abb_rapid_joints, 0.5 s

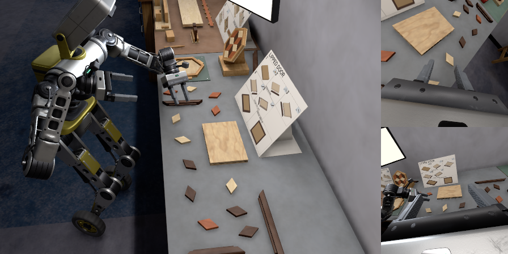R joints 59 60 -9 140 -103 77 35, 394 -177 1213, 81 51 -29, 54 -84 1, 110. L joints 45 29 -31 119 -127 88 26, 487 78 989, 51 -49 -71, -54 -82 19, 51. Torso joints 371. Base. Camera 875 -989 1897, -23 69 -69, 95 31 0
T_ROB_R: MoveAbsJ [59.4,60.4,-9.2,140.0,-103.3,76.9,35.1], vmax, fine, tool0;
T_ROB_R: g_MoveTo 110.0;
T_ROB_L: MoveAbsJ [45.4,29.2,-31.4,118.5,-126.8,88.0,26.0], vmax, fine, tool0;
T_ROB_L: g_MoveTo 50.7;
Set_torso [371.4];
Set_base [0.0,0.0,0.0];

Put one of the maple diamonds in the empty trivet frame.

T_ROB_L: MoveAbsJ [56.6,10.5,-50.3,95.9,-140.7,96.0,34.1], vmax, fine, tool0;
